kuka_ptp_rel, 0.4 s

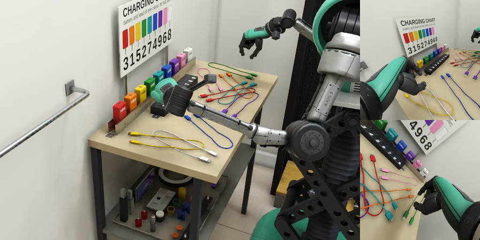R joints -14 19 5 138 8 -73 3, 409 -274 125, 20 -17 -97, 98 9 19, 11, tips 15 28 124, 16 65 125, 6 44 74, -10 40 66, -21 39 60. L joints 7 29 22 96 90 -82 -36, 458 303 163, 7 -61 -79, -79 45 -42, 10, tips 15 -29 123, 16 -64 125, 6 -44 74, -10 -40 66, -22 -39 59. Torso joints 309. Base. Camera 1 1328 744, 34 -80 -50, -91 -42 4

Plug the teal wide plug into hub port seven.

R: PTP_REL {A1 3.41, A2 -3.09, A3 -14.36, A4 -1.79, A5 -27.20, A6 -10.90, A7 6.13}
R: GRIP(14.0)
L: PTP_REL {A1 -0.02, A2 -0.01, A3 0.00, A4 0.05, A5 -0.01, A6 0.01, A7 0.02}
L: GRIP(14.2)
